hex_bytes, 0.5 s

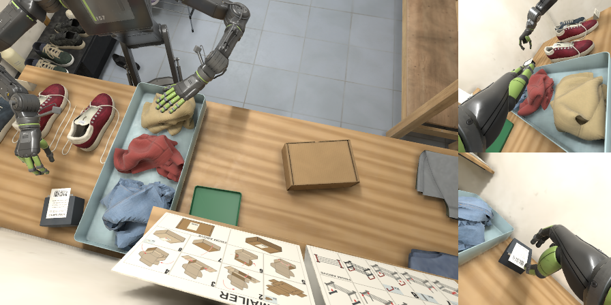R -667 879 277, 6 88 -47, 9 -47 -88, 47, tips 15 16 125, 24 77 125, 6 78 125, -10 40 66, -22 39 59. L -201 894 544, -27 95 -16, 82 31 47, 29, tips 56 -104 74, 27 -144 97, 4 -153 102, -18 -145 98, -40 -123 85. Base. Camera 1078, -1 94 34, 100 1 0

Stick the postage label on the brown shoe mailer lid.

6FC831C0A7EF7BF87C88B8007E98008008008008008008008017FF7F18008008007F9800804800800800B1F800800800800800800800800800800800800800800800800800800
